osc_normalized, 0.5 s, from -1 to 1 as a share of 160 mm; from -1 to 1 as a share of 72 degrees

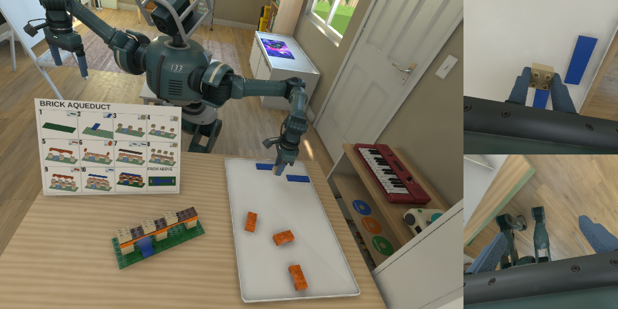R 359 -211 1074, 0 0 -100, 0 -100 0, 110. L 176 569 871, 0 0 -100, -89 -45 0, 30. Base. Camera 923 599 1526, -72 -22 -66, -42 89 17

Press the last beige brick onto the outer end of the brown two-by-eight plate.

[0.000, 0.000, 0.000, 0.000, 0.000, 0.000, -1.00, 0.726, -0.372, 0.203, -0.005, -0.001, 0.142, 1.00, 0.000, 0.000, 0.000]
